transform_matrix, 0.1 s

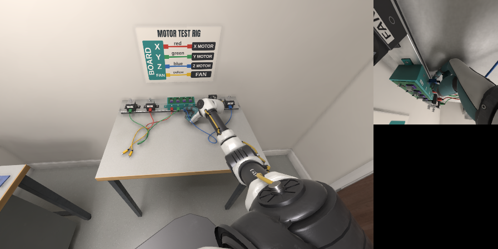R 640 -441 38, 96 26 -10, -13 11 -99, 0, tips 15 38 124, 17 59 126, 6 45 63, -10 43 56, -22 41 51. Base. Head -34 45. Camera 74 -51 631, 56 -40 -72, -56 -83 2
matrix: 0.242 -0.129 0.962 0.640 -0.960 0.112 0.256 -0.441 -0.141 -0.985 -0.097 0.038; gripper: 0.000; thumb: 0.015 0.038 0.124; index: 0.017 0.059 0.126; middle: 0.006 0.045 0.063; ring: -0.010 0.043 0.056; little: -0.022 0.041 0.051
base: 0.000 0.000 0.000
head: -0.598 0.777

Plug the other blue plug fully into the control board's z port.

matrix: 0.234 -0.155 0.960 0.644 -0.967 0.061 0.246 -0.440 -0.097 -0.986 -0.136 0.041; thumb: 0.021 0.055 0.117; index: 0.019 0.039 0.117; middle: 0.006 0.045 0.062; little: -0.021 0.041 0.051
